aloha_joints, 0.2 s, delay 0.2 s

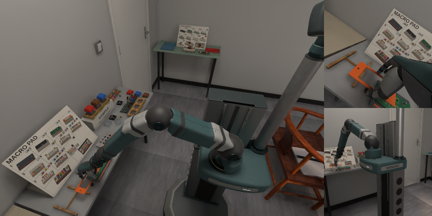R joints 78 55 85 1 18, 230 -661 819, 19 -2 -98, -3 -100 2, 34, tips 15 13 125, 15 80 125, 6 44 65. Torso joints 617. Base. Camera 551 -178 1691, -73 -18 -65, -24 97 1
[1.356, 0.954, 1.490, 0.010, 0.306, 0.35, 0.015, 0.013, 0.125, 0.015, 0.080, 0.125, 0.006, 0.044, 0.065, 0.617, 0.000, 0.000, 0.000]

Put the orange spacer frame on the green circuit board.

[1.354, 0.955, 1.489, 0.011, 0.306, 0.19, 0.016, 0.020, 0.123, 0.016, 0.073, 0.125, 0.006, 0.044, 0.065, 0.617, -0.089, 0.000, 0.000]
